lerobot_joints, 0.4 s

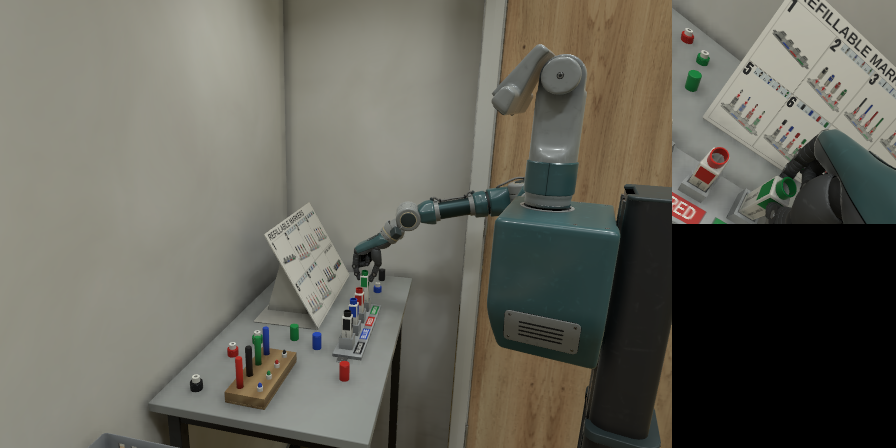R joints 83 82 -96 101 81 -37 9, 539 -367 113, 6 3 -100, 97 25 6, 10, tips 15 29 124, 15 62 126, 7 45 63, -10 42 56, -22 42 51. Torso joints 682. Base. Camera 1 799 617, 46 -85 -26, -88 -48 1
{"j1.pos": 82.8, "j2.pos": 81.6, "j3.pos": -95.6, "j4.pos": 101.4, "j5.pos": 81.0, "j6.pos": -37.4, "j7.pos": 9.2, "grip.pos": 11, "thumb_x.pos": 15.2, "thumb_y.pos": 28.6, "thumb_z.pos": 124.4, "index_x.pos": 15.2, "index_y.pos": 62.4, "index_z.pos": 125.5, "middle_x.pos": 6.8, "middle_y.pos": 45.1, "middle_z.pos": 62.6, "ring_x.pos": -9.7, "ring_y.pos": 42.3, "ring_z.pos": 56.1, "little_x.pos": -21.9, "little_y.pos": 41.9, "little_z.pos": 50.9, "t1.pos": 682.1, "forward.pos": 0.0, "left.pos": 0.0, "turn_left.pos": 0.0}

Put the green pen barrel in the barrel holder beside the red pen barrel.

{"j1.pos": 82.3, "j2.pos": 81.5, "j3.pos": -95.8, "j4.pos": 101.3, "j5.pos": 80.6, "j6.pos": -36.7, "j7.pos": 9.5, "grip.pos": 0, "thumb_x.pos": 16.7, "thumb_y.pos": 45.6, "thumb_z.pos": 119.3, "index_x.pos": 17.7, "index_y.pos": 46.1, "index_z.pos": 119.7, "middle_x.pos": 6.8, "middle_y.pos": 45.1, "middle_z.pos": 62.5, "ring_x.pos": -10.1, "ring_y.pos": 41.8, "ring_z.pos": 56.5, "little_x.pos": -21.4, "little_y.pos": 41.5, "little_z.pos": 51.3, "t1.pos": 682.0, "forward.pos": 0.0, "left.pos": -0.1, "turn_left.pos": 0.0}
